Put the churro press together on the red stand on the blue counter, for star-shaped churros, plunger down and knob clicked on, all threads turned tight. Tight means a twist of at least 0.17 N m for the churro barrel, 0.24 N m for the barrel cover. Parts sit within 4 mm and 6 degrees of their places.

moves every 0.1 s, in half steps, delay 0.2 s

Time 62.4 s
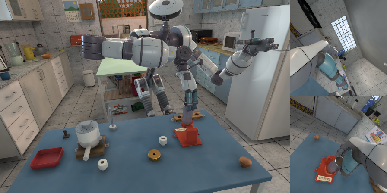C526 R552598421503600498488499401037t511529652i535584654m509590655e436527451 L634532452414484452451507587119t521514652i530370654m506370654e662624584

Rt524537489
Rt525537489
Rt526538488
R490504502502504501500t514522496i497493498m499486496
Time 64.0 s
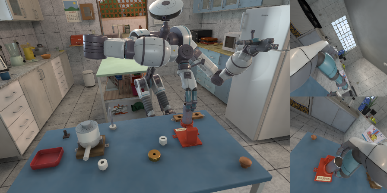C526 R551595421501600498494498400063t518517653i534600654m509602655e439526450 L634532452414484452451507587119t521514652i530370654m506370654e662624583

R498468499501432498500m500497500
R498478499500452498500
hold
hold
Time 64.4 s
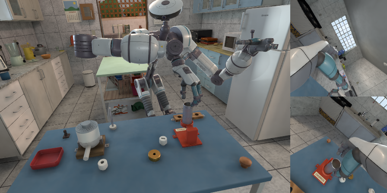C526 R551589421501600499542499409061t521517653i534599654m509599654e425525457 L633532452414484452451507587119t521514652i530370654m506370654e662623584

hold
hold
Ri500501501
Rt500494501i497508502m499488495
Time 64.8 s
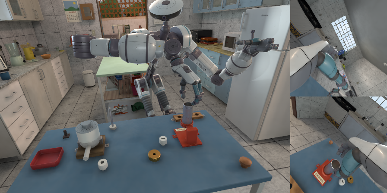C526 R551588421501600499548498412061t521517653i534599654m509598654e422526459 L634532452414484452451507587119t521514652i530370654m506370654e662623584

Rt500483502i494517502m498469479
Rt501477501i493525499m499460456
Rt501476498i493522497m500469451
Rt501484497i493514496m501486461
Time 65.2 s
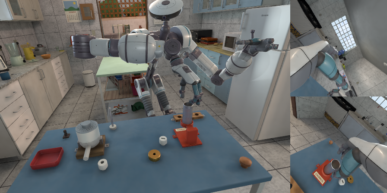C526 R551588421502600499547498412067t521506655i530611657m507577642e422526459 L634532452414484452451507587119t521514652i530370654m506370654e662623584

Rm501496481
Rm501499492
hold
Rt499500500i500495502
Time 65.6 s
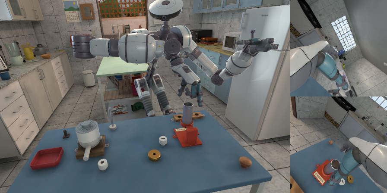C526 R551588421502600499547498412085t522487652i522629653m508554595e422526459 L634532452414484452451507587119t521514652i530370654m506370654e662623584

R490500502501502498500t500504501i500489502
R477500506501504498500t500507502i500486502
R451502512503510495500t500510501i500486500
R428502518504518491500t500511501i500489500
R408506520505524488500t499511500i499490500
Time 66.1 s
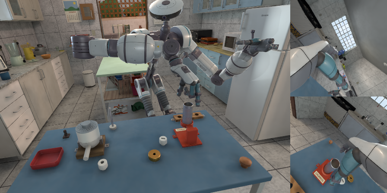C526 R550588422502600500547499411079t522488652i522622655m509554593e420527460 L634532452414484452451507587119t521514652i530370654m506370654e662623584

R397506523505526488500t499510499i499490500
R391510525505528488500t500509500i500489500
R391510527505528486500t500510500i500489500
R392510522505528486500t500510500i500489500
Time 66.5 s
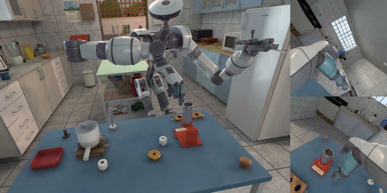C526 R532589426510599502532498405056t521503654i521605655m509554593e403533472 L634532452414484452451507587119t521514652i530370654m506370654e662623584

R393510516505526486500t500510500i501489500
R391512508503526487500t500510500i501489500
R389512502501526487500t500510500i501494500e438544616 Le500500498
R391510500501526487500t500510500i500496500e446548616
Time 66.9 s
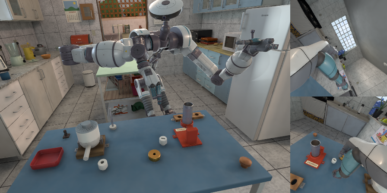C526 R510591430521598502512499401038t521515653i522592655m509554593e385542494 L634532452414484452451507587119t521514652i530370654m506370654e662623584

R391510500501526487500t500510500e456550616
R389514502501526487500t501504499i501493499m500500499
R391512508499526488500t500500499i500499500
R390512515497526488500t500501500
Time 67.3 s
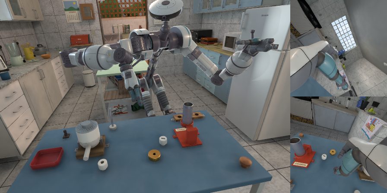C526 R490593431529596498496499400024t521525654i522586655m509554593e373551519 L634532452414484452451507587119t521514652i530370654m506370654e662624584

R392512520497526488500t500504500i500498500e484542628
R393516526497524488500t501517497i502485496m500500497e493546629
R396516530497524488500t500501500i500501500m500500501e499542630
R402520538495526489500t499499501e509536628
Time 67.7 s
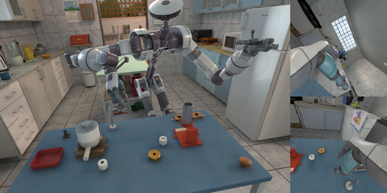C526 R467595432537592491477500403020t521528653i523583655m509554592e367559545 L634532452414484452451507587119t521514652i530370654m506370654e662624584

R413522548495526489500t499494502e515534628
R435526553496522491500e520530615
R457522550496518493500e521526596
R479520540499512494500e519520568
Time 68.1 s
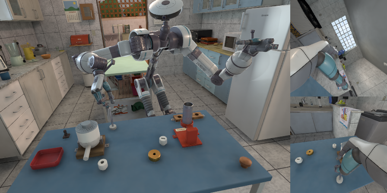C526 R444600440543588480458500409016t521532653i523583655m509554593e369567572 L634532452414484452451507587119t521514652i530370654m506370654e662624584

R492516525e511512538
R498508511
hold
R500500500
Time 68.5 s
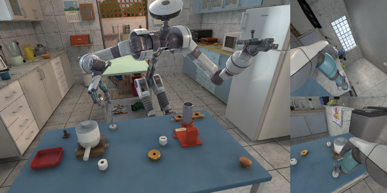C526 R438603449545586474450500413017t521532654i523584655m509554593e373572588 L634532452414484452451507587119t521514652i530370654m506370654e662624584

hold
Rt500503500
R502504500t500504500i500496500
R505512497t501508498i501495499m500500499
R511524493t500501500i499500500
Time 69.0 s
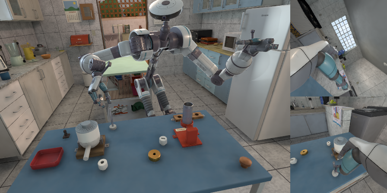C526 R438604449545586475450500413017t521532654i523584655m509554593e373572588 L634532452414484452451507587119t521514652i530370654m506370654e662624583

R516534490t500501500i500499500
R518536489t500508498i501491498m500500498e502522483
R516532490t500499500i500501500m500500499e502522485
R511522493498502500500i500501500m500500501e500506490
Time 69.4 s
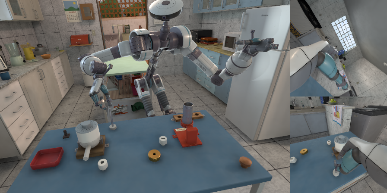C526 R440608448545586475450501413011t521536653i523582655m509554593e372573586 L634532452414484452451507587119t521514652i530370654m506370654e662624583

R507514496e494486491
R504506499500500500500t500498501i500501501
hold
hold
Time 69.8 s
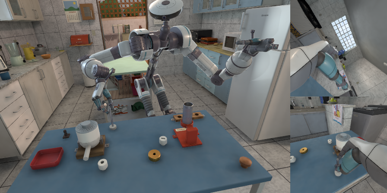C526 R442613446545586474450500414010t521537653i523580654m509554592e372574583 L634532452414484452451507587119t521514652i530370654m506370654e662624584

hold
Rt500502500i500498500
Rt500505500i500495500
Rt500506500i500494500
Rt500506500i501494500
Rt500505500i501494500
